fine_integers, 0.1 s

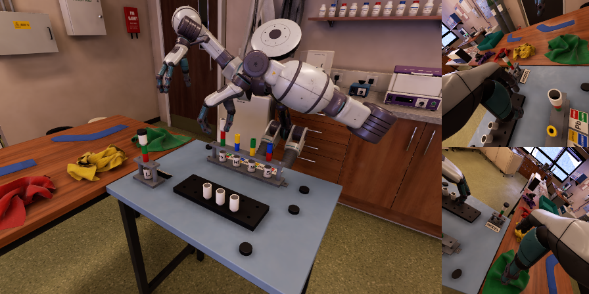R 658 -218 1151, 0 0 -100, 100 0 0, 119, tips 21 -14 152, 30 130 154, 6 130 155. L 745 67 1055, -3 -2 -100, -71 70 1, 43, tips 22 -26 153, 34 -89 155, 9 -90 154. Camera 1387 544 1374, -73 -52 -45, -59 81 1
65842,-21793,115117,22209,22209,10,11900,2126,-1355,15192,2996,12957,15361,572,13025,15452,74468,6712,105503,11923,-28619,127,4333,2161,-2609,15320,3384,-8944,15481,873,-9018,15435

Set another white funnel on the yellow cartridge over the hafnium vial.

65836,-21803,115133,22215,22209,13,11900,2125,-1353,15192,2996,12954,15362,572,13023,15453,78619,8653,102902,11995,-28798,76,4379,2145,-2625,15320,3378,-8868,15479,869,-9025,15431
